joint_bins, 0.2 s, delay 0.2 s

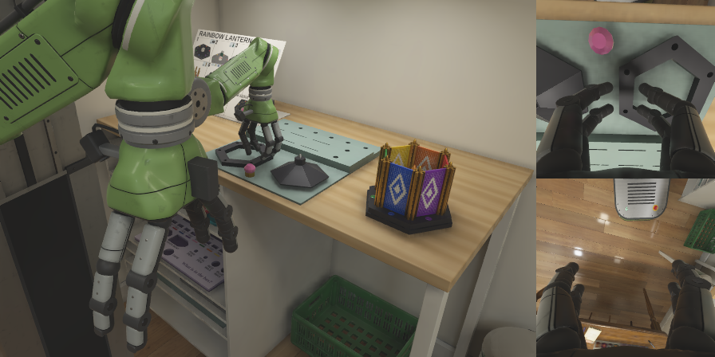R joints -11 -51 90 80 105 165 26, 362 -140 225, 0 0 -100, 0 100 0, 126, tips 18 -74 147, 18 74 147, -18 74 147, -18 -74 147. L joints 87 -15 31 87 135 128 33, 97 539 40, 0 0 -100, -97 25 0, 35, tips 18 26 146, 18 -26 146, -18 -26 147, -18 26 146. Torso joints 842. Base. Camera 586 -384 501, -40 79 -46, 89 45 1

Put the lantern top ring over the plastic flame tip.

128 128 128 128 128 128 128 255 128 128 128 128 128 128 128 128 128 128 128 128 127 129 127 127 128 127 129 72 128 128 128 128 128 128 128 128 128 128 128 128 128 128 128 128
